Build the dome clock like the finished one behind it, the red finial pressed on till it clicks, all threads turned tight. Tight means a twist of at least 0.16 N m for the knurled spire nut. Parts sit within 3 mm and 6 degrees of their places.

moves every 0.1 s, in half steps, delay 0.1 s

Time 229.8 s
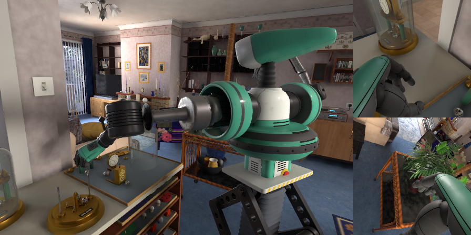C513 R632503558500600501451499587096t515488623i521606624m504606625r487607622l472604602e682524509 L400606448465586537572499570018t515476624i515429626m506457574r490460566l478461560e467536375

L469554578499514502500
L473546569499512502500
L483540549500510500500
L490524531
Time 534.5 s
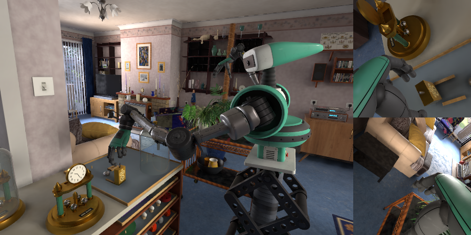C513 R579505601500600500414500551096t515488623i521606624m504606625r487607622l472604602e644529585 L438601453507598520537479591061t515491624i524415625m506415625r490460566l479461560e507566412

L498526499
L500532500e503506497
L500532500e504506495
L500532500
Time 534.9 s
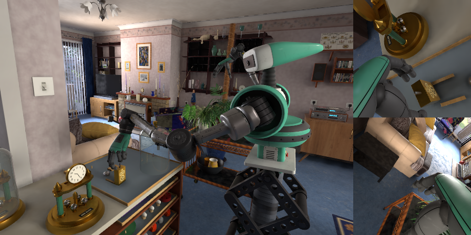C513 R579505601500600500414500551096t515488623i521606624m504606625r487607622l472604602e644529585 L438606453507598520537479591061t515491624i524415625m506415625r490460566l479461560e508567412

L500532500
L500528500
L501524498t500496500i500503500m500503500
L500518500t500494500i500505500m500505500
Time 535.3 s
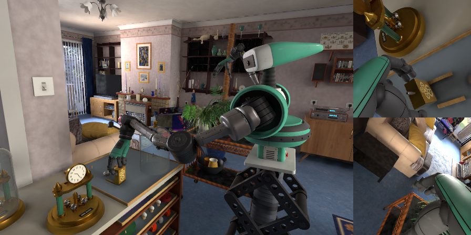C513 R579505601500600500414500551096t515488623i521606624m504606625r487607622l472604602e644529585 L437613453507598520537479591061t515491624i524415625m506415625r490460566l479461560e508569412

L500512500t500494500
Lt500495500i500505500m500505500
Lt500496500i500505500m500505500
Lt500501500i500505500m500505500
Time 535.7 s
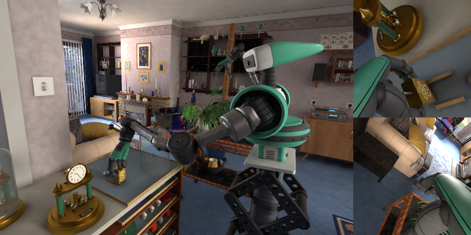C513 R579505601500600500414500551096t515488623i521606624m504606625r487607622l472604602e644529585 L437615453507598520537479591050t515486624i524421626m506421625r490460566l479461560e509570412

Lt501496500i499502500m500501500
Lt501487498i499504499m500504499r500500498l500500498
Lt501479497i499507499m500507498r500500497
Lt501479497i499509499m500508498r500500497l500500497
Lt501479496i499511498m500510497r500500497
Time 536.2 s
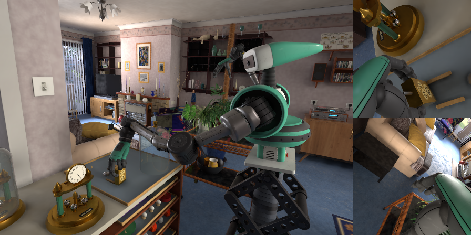C513 R579505601500600500414500551096t515488623i521606624m504606625r487607622l472604602e644529585 L437615453507598520537479590047t515484624i524422625m506422625r490460564l479461558e509570412

L500498500i499512498r500500497l501500498
L500490500r500500497l501499498
L500480500m499510498r500500497l501499498
L500468500r500500497l500500498
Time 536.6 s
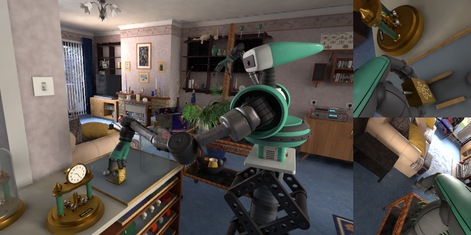C513 R579505601500600500414500551096t515488623i521606624m504606625r487607622l472604602e644529585 L437615453507598520537479591046t515484624i524423625m507423625r490460561l479460555e509569412

L500464500l500500498
L501474498
Lr500499498l500499498
hold
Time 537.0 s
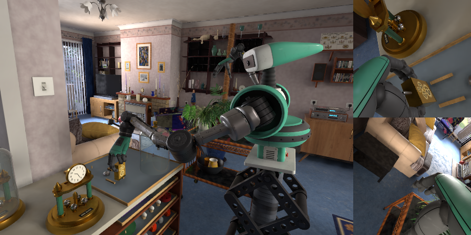C513 R579505601500600500414500551096t515488623i521606624m504606625r487607622l472604602e644529585 L437609453507598520537479591046t515484624i524423625m506423625r491460558l479460553e508568412

L500498500
Lr499498499l500499499
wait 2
L499496502
hold
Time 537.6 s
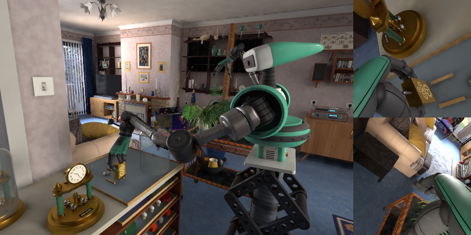C513 R579505601500600500414500551096t515488623i521606624m504606625r487607622l472604602e644529585 L437609453507598520537479591046t515484624i524423625m506423625r490458556l478458551e508568412

hold
hold
L500474496
L495448492500502500500
L479426483
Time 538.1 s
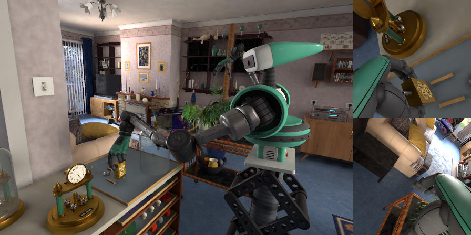C513 R579505601500600500414500551096t515488623i521606624m504606625r487607622l472604602e644529585 L437607453507598520537479591046t515484624i524423625m506423625r490458556l478458551e508567412

L465416475500502500500
L451416461500504500500
L442424451t500480496i500511498m500511497r500499500
L437432441497504501500
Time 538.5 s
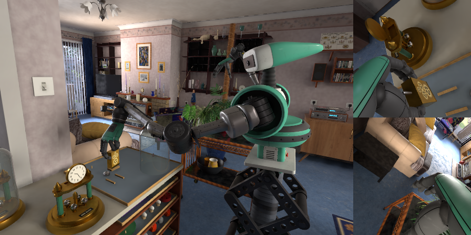C513 R579505601500600500414500551096t515488623i521606624m504606625r487607622l472604602e644529585 L430590448507598520539479590046t515484624i524423625m506423625r490458556l478458551e504558413

L439440431497504501500
L445446421499504502500
L454452413499506502500
L466460405499506502500
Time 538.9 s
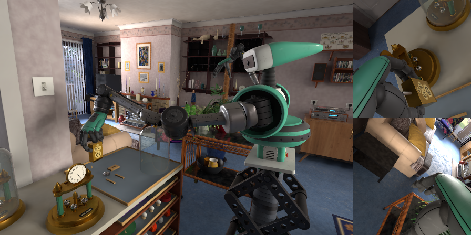C513 R579505601500600500414500551096t515488623i521606624m504606625r487607622l472604602e644529585 L417577433508598519542479589046t514484624i524423625m507423625r490457556l478458551e501545415

L475470398497506501500
L485490402497508501500
L492510415499506502500t502479496e507504449
L498530439499504502500e507516455
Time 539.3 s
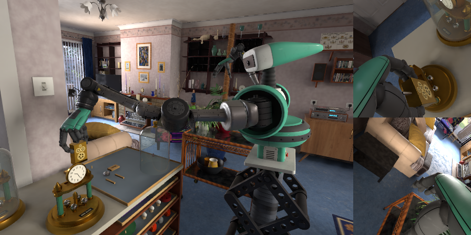C513 R579505601500600500414500551096t515488623i521606624m504606625r487607622l472604602e644529585 L412571412509598518546480586046t514484624i524423625m507423625r490457556l478458551e501539409

L499538463e507520471
L500536485500502500500
L500526496500502500500
L501512498t503479496i498510499
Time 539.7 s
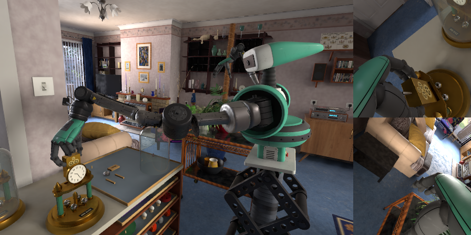C513 R579505601500600500414500551096t515488623i521606624m504606625r487607622l472604602e645528585 L411579402509598517548480585046t514484624i524423625m507422625r490457556l478458551e502543402

L501502498
hold
hold
L500504500499498502500
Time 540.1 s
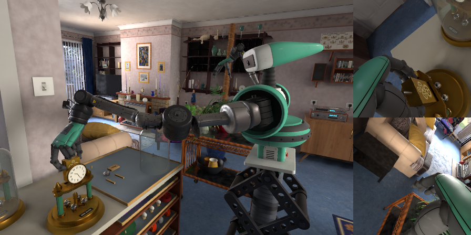C513 R579505601500600500414500551096t515488623i521606624m504606625r487607622l472604602e645528585 L411581402509598517549481585046t515484624i523422626m506423625r490457556l478458551e502544402

L500510500
L501512498499498502500
L501510498
L502508501
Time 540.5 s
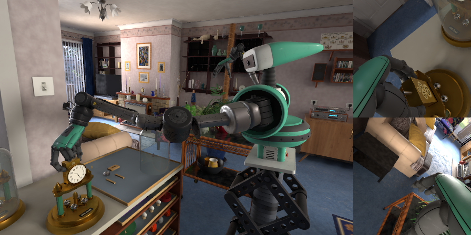C513 R579505601500600500414500551096t515488623i521606624m504606625r487607622l472604602e645528585 L411583402508598517548482586046t515484624i523422626m506423625r490457556l478458551e503545401

L502506501
hold
L500500500
hold
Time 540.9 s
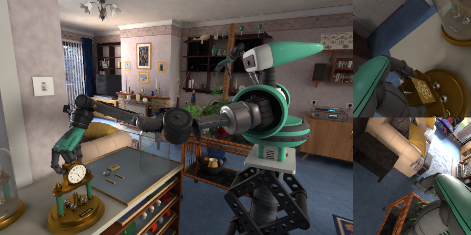C513 R579505601500600500414500551096t515488623i521606624m504606625r487607622l472604602e645528585 L411585402508598517548482586046t515484624i523422626m506423625r490457556l478458551e503546401

hold
hold
hold
hold
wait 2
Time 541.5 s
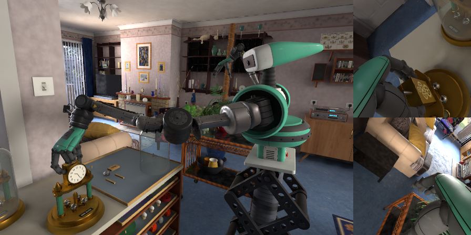C513 R579505601500600500414500551096t515488623i521606624m504606625r487607622l472604602e645528585 L411585402508598517548482586046t515484624i523422626m506423625r490457556l478458551e503546401

L503500499t501490499i500506500m500506499
L503502499t501500500i500501500m500501500
Lt500501500i500499500m500499500
L500498500t500501500i500498500m500498500
Lt500501500i500498500m500498500
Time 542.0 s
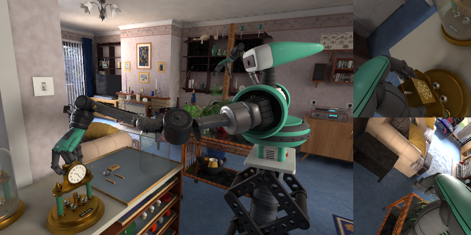C513 R579505601500600500414500551096t515488623i521606624m504606625r487607622l472604602e645528585 L411585402508598517548482586049t515486624i524421626m507422626r490457556l478458551e503547400

Lt500502500i500497500m500497500
Lt500504500i500496500m500496500r500502503l500501503
Lr500503504
Lt500502500r500500505l501502506
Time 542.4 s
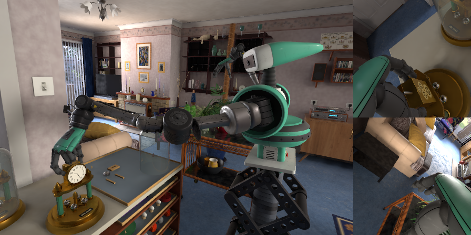C513 R579505601500600500414500551096t515488623i521606624m504606625r487607622l472604602e645528585 L411585402508598517548482586055t515488624i524418626m507418626r490458557l478458552e503546401

L500492500r500501504l500501503
L500480500r500500502l500500503
L500466500r500500502l500500502
L502458501r500500502
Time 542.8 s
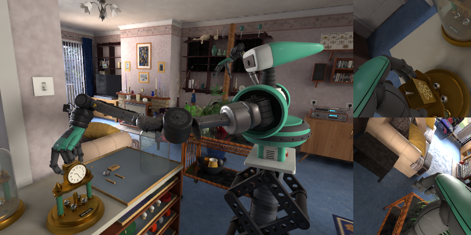C513 R579505601500600500414500551096t515488623i521606624m504606625r487607622l472604602e645528585 L411583402508598517548482586059t515490624i524416626m507417626r490459562l478460557e503545401

L502456501r500501503
L500456500r500500502l501500501
L500470500r500500502
Ll500501501
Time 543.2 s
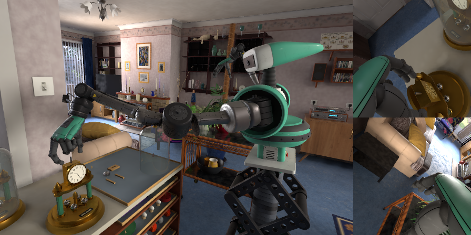C513 R579505601500600500414500551096t515488623i521606624m504606625r487607622l472604602e645528585 L411574402507598517548482586059t515490624i524416626m507417626r490460565l478460558e502541402

Ll500501501
hold
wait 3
Lt500504500i499495500m499509496
Lt500511501i496487500m498524485
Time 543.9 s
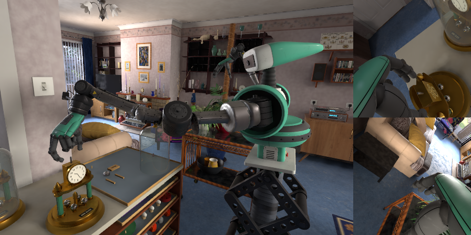C513 R579505601500600500414500551096t515488623i521606624m504606625r487607622l472604602e645528585 L411573402508598517548482586059t515490624i524416626m507417626r490460566l479461560e502541402

Lt500518500i493482499m499537463
Lt500517498i493484497m501527458
Lt500511498m501513472
Lm501503489
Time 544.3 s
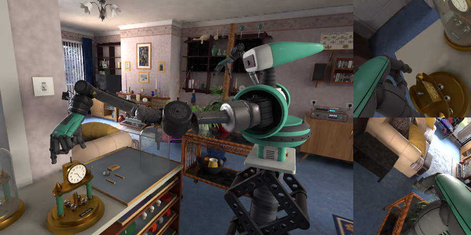C513 R579505601500600500414500551096t515488623i521606624m504606625r487607622l472604602e645528585 L411573402508598517548482586067t515507624i517397625m505454589r490460566l479461560e502541402

Lm500501494
hold
hold
hold
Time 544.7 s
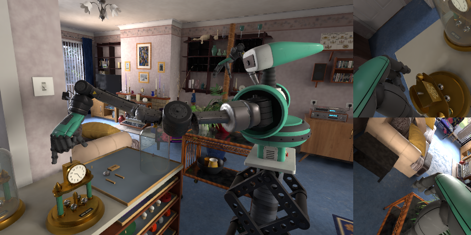C513 R579505601500600500414500551096t515488623i521606624m504606625r487607622l472604602e645528585 L411573402508598517548482586070t515513623i515398625m506457575r490460566l479461560e502541402

hold
hold
hold
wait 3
L501500526499506502500t500496501i500503500
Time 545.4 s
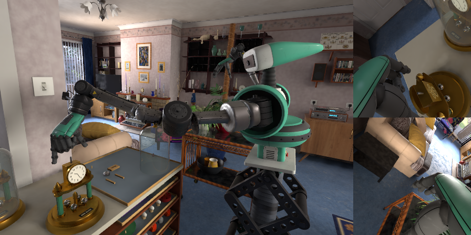C513 R579505601500600500414500551096t515488623i521606624m504606625r487607622l472604602e645528585 L411573402508598517548482586070t515512623i515398625m506457575r490460566l479461560e502541402

L503504553499512504500t500490501i500508500
L503524574498518506500t500486501i500510500
L502544582498522506500t500487498i499507498
L503554585498522506500t500489492i500508490
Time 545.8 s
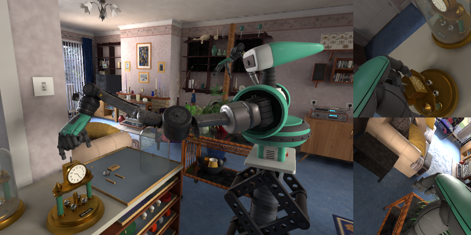C513 R579505601500600500414500551096t515488623i521606624m504606625r487607622l472604602e645528585 L411576414506599515557485581052t515500624i515409626m506457575r490460566l479461560e502545403

L506558584498522506500t501487483i501512482
L507562582497522507500t501490485i501510484e505532508
L505564581499524508500t500496492i500503493
L505564579500524506500t499500499i499499500
